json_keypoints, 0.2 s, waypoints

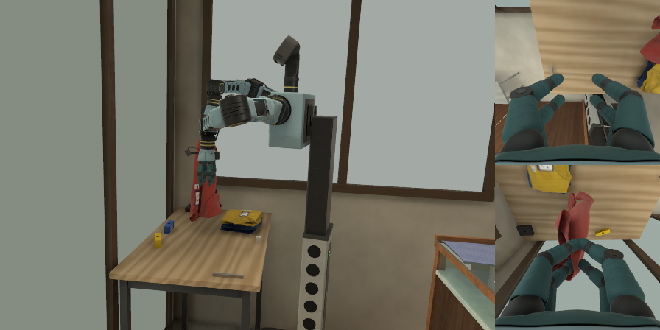R 440 -3 1300, 13 2 -99, -21 98 0, 0, tips 18 -2 131, 19 7 133, -19 8 132, -19 -9 133. L 316 286 1133, 0 1 -100, 21 -98 -1, 39, tips 19 28 131, 19 -28 131, -19 -28 131, -19 28 131. Base. Camera -302 1668 1450, 30 -94 -16, -95 -31 4
{"right": {"points": [424.2, -5.9, 1418.6, 441.6, -13.0, 1299.7, 437.5, 6.6, 1299.6], "thumb": [18.3, -2.2, 131.2], "index": [18.6, 6.8, 132.9], "middle": [-18.6, 7.9, 132.1], "ring": [-18.6, -8.7, 133.1]}, "left": {"points": [316.1, 285.6, 1252.7, 321.9, 257.3, 1132.5, 309.6, 315.4, 1132.9], "thumb": [18.9, 27.9, 130.9], "index": [18.6, -27.7, 130.7], "middle": [-18.6, -28.1, 130.6], "ring": [-18.6, 27.7, 130.7]}, "base": [0.0, 0.0, 0.000]}

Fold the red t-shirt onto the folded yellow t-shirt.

{"right": {"points": [419.6, 1.5, 1420.4, 437.5, -5.1, 1301.5, 433.4, 14.5, 1301.5], "thumb": [18.4, 23.7, 113.4], "index": [18.6, -32.9, 101.1], "middle": [-18.6, -31.5, 102.5], "ring": [-18.6, 33.2, 101.1]}, "left": {"points": [316.0, 285.4, 1253.0, 322.0, 257.0, 1132.8, 309.6, 315.4, 1133.2], "thumb": [18.9, 28.1, 130.9], "index": [18.6, -28.0, 130.8], "middle": [-18.6, -28.4, 130.7], "ring": [-18.6, 28.0, 130.7]}}
